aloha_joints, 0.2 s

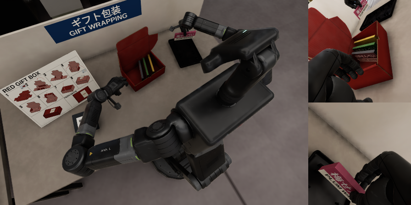R joints 51 45 -55 85 28 -81 47, 554 -374 912, -14 -25 -96, 94 -34 -5, 8, tips 16 33 125, 21 57 126, 4 56 125, -13 53 122, -28 52 110. L joints 44 63 -66 103 108 -33 -58, 428 192 905, 18 -24 -95, -33 90 -29, 45, tips 15 -17 124, 21 -77 125, 4 -77 125, -13 -78 122, -27 -79 109. Torso joints 369. Base. Camera -60 317 1818, 31 -23 -92, -57 -82 1
[0.773, 1.103, -1.155, 1.805, 1.881, -0.579, -1.012, 0.47, 0.015, -0.017, 0.124, 0.021, -0.077, 0.125, 0.004, -0.077, 0.125, -0.013, -0.078, 0.122, -0.027, -0.079, 0.109, 0.898, 0.788, -0.967, 1.475, 0.481, -1.410, 0.825, 0.08, 0.016, 0.033, 0.125, 0.021, 0.057, 0.126, 0.004, 0.056, 0.125, -0.013, 0.053, 0.122, -0.028, 0.052, 0.110, 0.369, 0.000, 0.000, 0.000]

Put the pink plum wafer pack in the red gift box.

[0.774, 1.102, -1.155, 1.805, 1.881, -0.580, -1.010, 0.48, 0.015, -0.016, 0.124, 0.021, -0.077, 0.125, 0.004, -0.078, 0.125, -0.013, -0.078, 0.122, -0.028, -0.079, 0.109, 0.951, 0.808, -0.979, 1.508, 0.525, -1.460, 0.815, 0.00, 0.016, 0.043, 0.122, 0.021, 0.050, 0.124, 0.004, 0.054, 0.124, -0.013, 0.051, 0.121, -0.028, 0.053, 0.109, 0.368, 0.000, 0.000, 0.000]
